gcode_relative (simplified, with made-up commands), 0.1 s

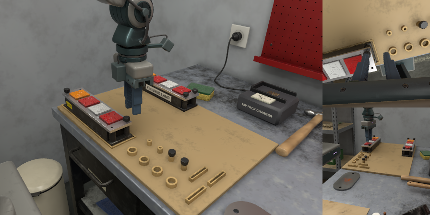R 435 132 114, 1 -1 -100, -15 -99 1, 26. Base. Camera 109 -321 415, 60 65 -48, 75 -66 5

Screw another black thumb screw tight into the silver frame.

G91 G1 X4.2 Y-22.6 Z-0.3 A-0.1 B0.1 C8.7 S26.5
